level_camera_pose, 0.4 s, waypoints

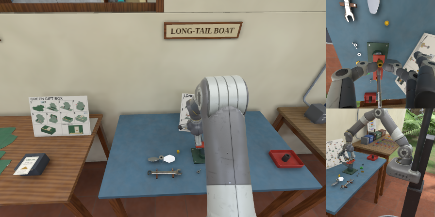R 203 746 630, 15 99 8, -6 -8 100, 10, tips 0 -19 158, 30 97 175, 0 14 160, -30 98 175. Base. Camera 927, 0 63 78, 100 0 0
R551687407515599508494492600010t500500500i500500500m500500500r500500500 B500500500

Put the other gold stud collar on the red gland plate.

R556687408515599508495493600000t500503498i500497501m500494497
